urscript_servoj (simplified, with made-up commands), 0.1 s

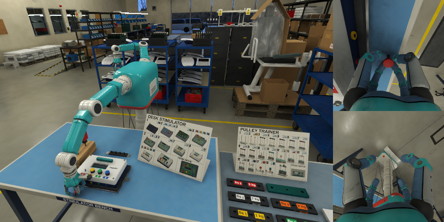R joints 110 93 -93 119 -66 90 45, 359 -360 322, -1 0 -100, -100 -1 1, 72, tips 0 -43 123, 43 0 123, 0 43 123, -43 0 123. L joints 13 92 -108 39 8 53 55, 42 846 7, 1 1 -100, -83 56 0, 15, tips 0 14 121, 14 0 121, 0 -15 121, -14 0 121. Torso joints 553. Base. Camera -577 1371 800, 22 -86 -45, -97 -23 -2
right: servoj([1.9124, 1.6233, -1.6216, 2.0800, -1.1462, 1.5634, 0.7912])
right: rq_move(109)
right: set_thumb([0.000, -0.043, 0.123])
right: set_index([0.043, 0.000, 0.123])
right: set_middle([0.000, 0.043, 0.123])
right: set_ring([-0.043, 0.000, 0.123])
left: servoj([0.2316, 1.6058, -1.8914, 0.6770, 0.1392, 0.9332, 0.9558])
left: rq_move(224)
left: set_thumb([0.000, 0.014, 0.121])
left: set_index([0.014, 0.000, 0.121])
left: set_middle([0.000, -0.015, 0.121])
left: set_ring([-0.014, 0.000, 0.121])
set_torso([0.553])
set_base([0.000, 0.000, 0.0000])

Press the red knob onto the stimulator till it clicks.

right: rq_move(110)
left: servoj([0.2348, 1.6109, -1.8920, 0.6826, 0.1361, 0.9325, 0.9567])
left: rq_move(254)
left: set_thumb([0.000, -0.013, 0.100])
left: set_index([-0.023, 0.000, 0.085])
left: set_middle([0.000, 0.023, 0.088])
left: set_ring([0.023, 0.000, 0.087])
set_base([0.000, 0.000, -0.0001])
